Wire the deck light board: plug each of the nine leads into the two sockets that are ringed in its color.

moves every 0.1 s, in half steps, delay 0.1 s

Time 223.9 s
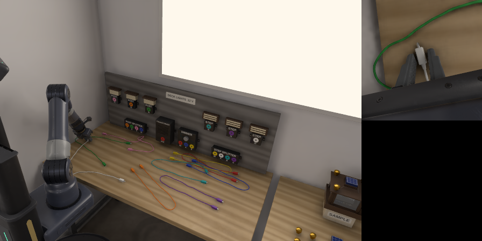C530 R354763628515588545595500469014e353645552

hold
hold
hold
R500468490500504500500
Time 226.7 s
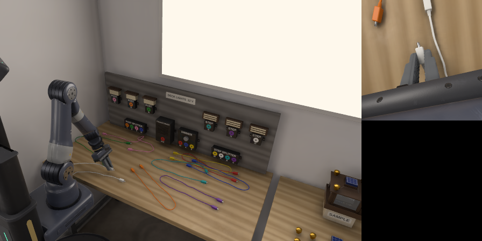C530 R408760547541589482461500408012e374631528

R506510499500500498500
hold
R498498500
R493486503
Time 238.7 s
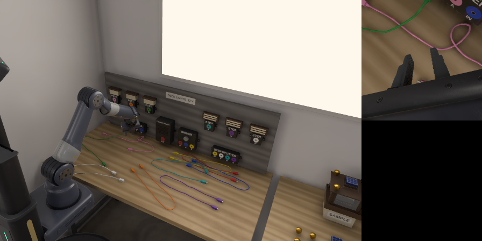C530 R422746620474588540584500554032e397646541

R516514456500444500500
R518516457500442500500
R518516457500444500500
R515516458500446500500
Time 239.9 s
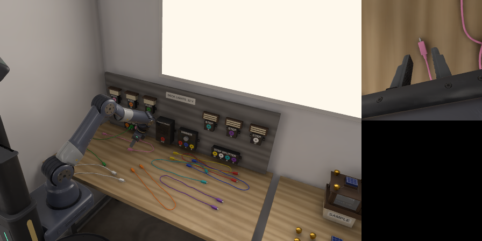C530 R428752603454588510522500598035e408655545

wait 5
R492514500500498500495
R485530503500496500491
R483540504500496500500
R485540503500496500500
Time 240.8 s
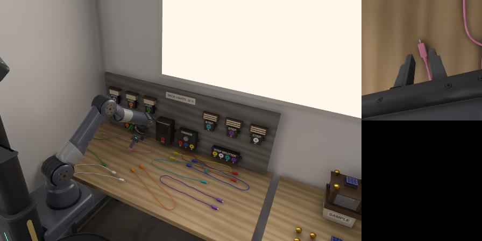C530 R426757604454588509520500598026e408657547

R489534502
R494526501
R498512500
hold
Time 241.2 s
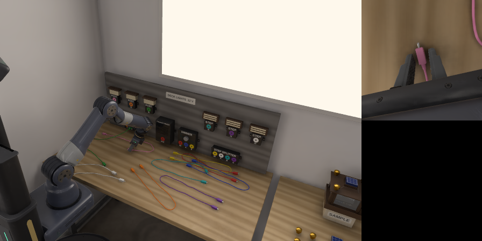C530 R425763605454588509519500598026e409660549

hold
R498504498500500500474
hold
hold
hold
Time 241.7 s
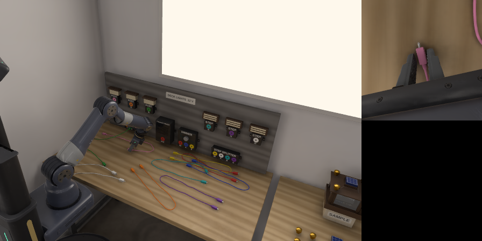C530 R425763604454588508519501598013e409660549

hold
hold
R500492502
R500472502502502498500
R499450506502516498500
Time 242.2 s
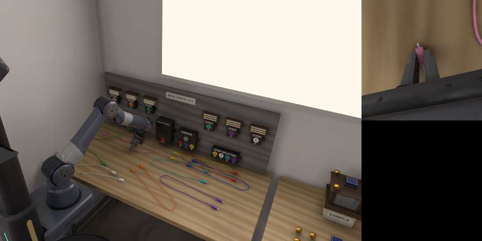C530 R425762605454588509519500598012e408658548

R501442515500538500500
R501452523500552502500
R502468527502558502500
R502480527502560500500
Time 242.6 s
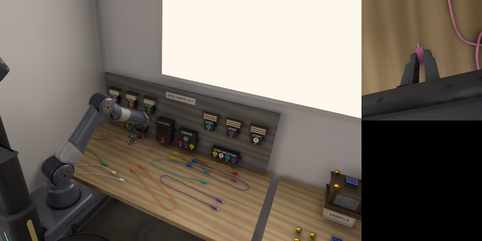C530 R425752609458588522547500588012e404651543

R502482527500562500500
R503482525500562500500
R505484524500562500500
R505484524500562500500
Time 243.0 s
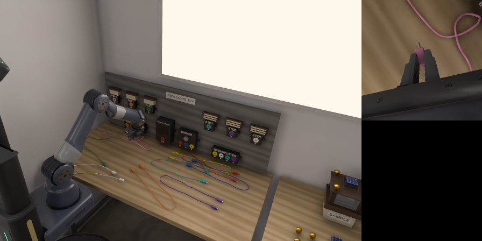C530 R426748615473588538582500557012e399645540

R505482524502562500500
R505482522502562500500
R505484522500562500500
R505484522500560500500
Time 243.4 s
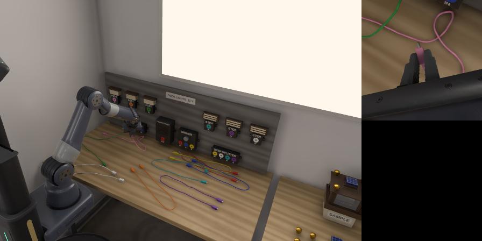C530 R427745620494588547599500513012e392641538

R503482521500560500500
R507484524502560500500
R513486534502560500500
R517490536500546502500
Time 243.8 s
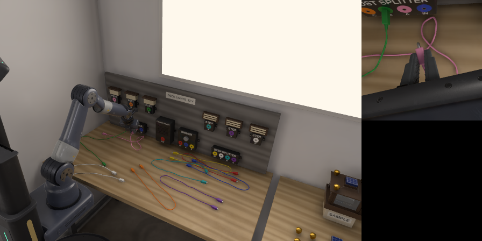C530 R429742626515588545595500469012e387641541

R517496534500524500500
R513500523502510500500
hold
R500498500500500500500
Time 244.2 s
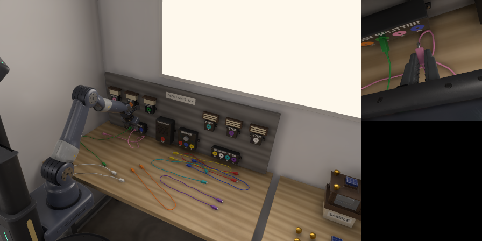C530 R432741633522588542588500453012e387644545

hold
R500498498
hold
R493506503
R479522512
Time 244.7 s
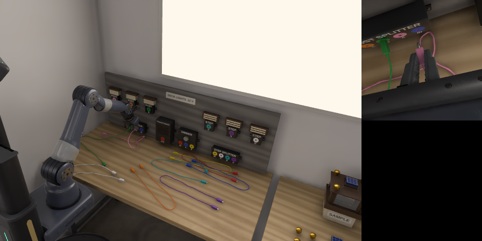C530 R431742633522588541588500453012e387644545

R471534522
R473534529
R481528531
R492518527
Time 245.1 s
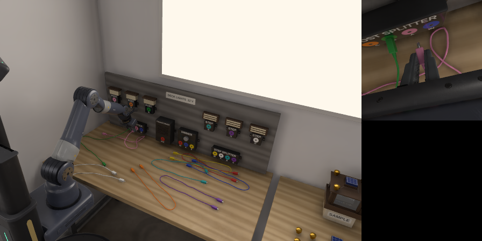C530 R426749639522588541588500453012e386649551

R501508523
R506500518
R511498517
R511498517
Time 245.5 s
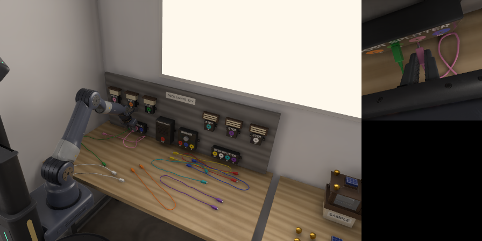C530 R427750644522588541588500453012e387652555

R511498517
R513498523
R512498521
hold
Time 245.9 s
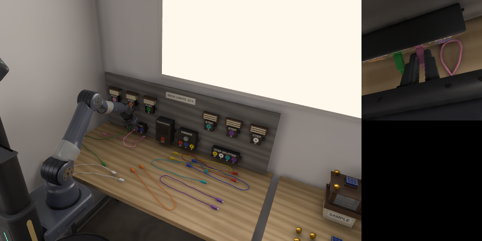C530 R428750646521589540588500453012e388654557

hold
hold
R503498505
R499498496
R497498493
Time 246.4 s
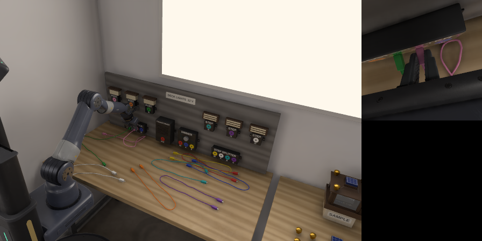C530 R428750646522589541588500453012e388654556

hold
hold
R499496496500500500510
R499496496500500500509
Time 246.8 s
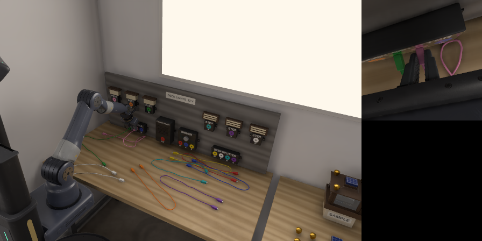C530 R428750646522588542588500453014e388653556

hold
hold
R499496496500500500506
R493476484
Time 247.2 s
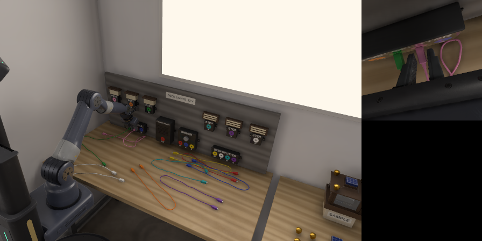C530 R428750645522588541588500453025e388653555

R484454472500498500505
R464452461500486500500
R444464457500470500500
R431486477500448500500
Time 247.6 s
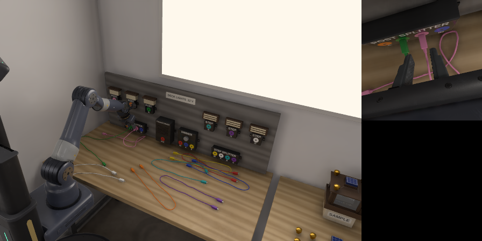C530 R420741638518588544593500463030e383644547

R427506504498430500500
R428518519498424500500
R426518520500422500503
R426516518500420500500
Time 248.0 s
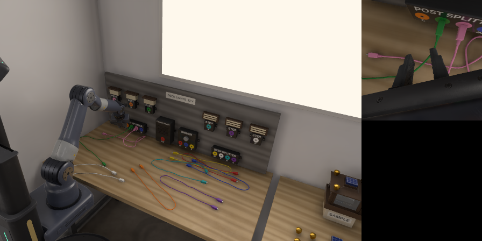C530 R404744641492589546598500517030e383645549

R428514519500422500500
R427518517500420500500
R430520513500422500500
R434522512500426500500
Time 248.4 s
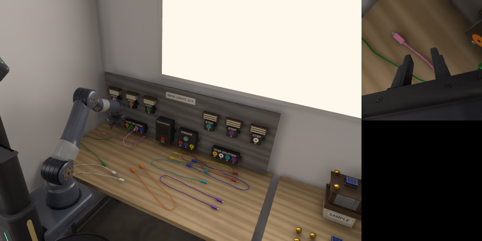C530 R388748645468589533572500570033e384653557

R438522511500432500500
R451516508500446500500
R466510505502460500500
R484504500502478500500
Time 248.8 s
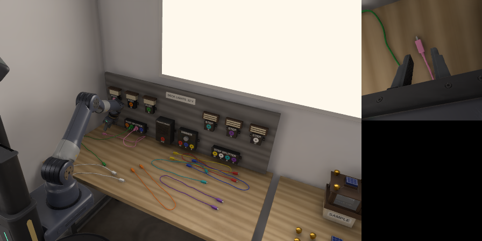C530 R377752647457588517537500593033e382662565

hold
R500498498
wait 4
R502498498
hold
hold
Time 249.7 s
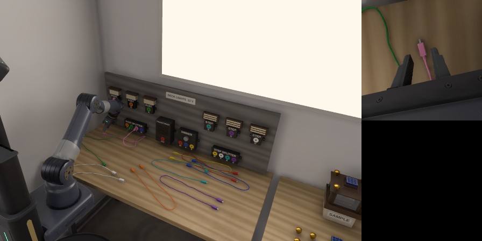C530 R377752647456588516534500594033e382662565

hold
R494514499500500500497
R487530501500498500500
R485540503500498500496
R489538502
